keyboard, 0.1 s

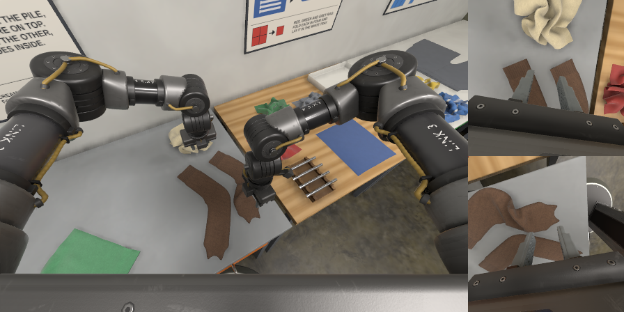R 69 609 265, 0 100 0, 45 0 -89, 39. L -130 585 472, -12 94 32, 94 0 35, 41. Base. Head 0 54. Camera 1561, 0 81 58, 100 0 0

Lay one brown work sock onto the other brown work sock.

R> f13 s3 L> d11 f18 w8 q1 x3
